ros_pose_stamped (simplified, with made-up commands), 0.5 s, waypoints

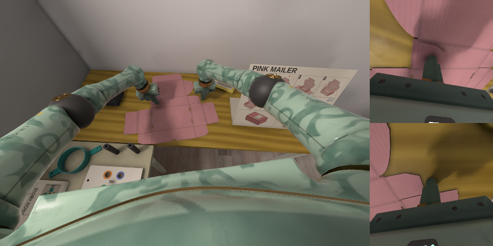R 584 -186 793, 1 -5 -100, -1 -100 5, 0. L 586 90 800, 0 -29 -96, 0 -96 29, 0. Base. Head -8 62. Camera 119 -9 1379, 47 -7 -88, -14 -99 0
right_pose: {position: {x: 0.5842, y: -0.1858, z: 0.7926}, orientation: {x: 1.000, y: -0.005, z: 0.004, w: 0.026}}
right_gripper: {position: 0.0000}
left_pose: {position: {x: 0.5855, y: 0.0901, z: 0.8004}, orientation: {x: 0.989, y: 0.002, z: 0.001, w: 0.148}}
left_gripper: {position: 0.0000}
base: {forward: 0.0000, left: 0.0000, turn_left: 0.000}
head: {pan: -0.141, tilt: 1.081}

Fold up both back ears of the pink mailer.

right_pose: {position: {x: 0.5859, y: -0.1663, z: 0.8026}, orientation: {x: 1.000, y: -0.006, z: 0.004, w: 0.006}}
left_pose: {position: {x: 0.5851, y: 0.0901, z: 0.7930}, orientation: {x: 0.989, y: 0.002, z: 0.001, w: 0.148}}
base: {forward: 0.0001, left: -0.0002, turn_left: -0.001}
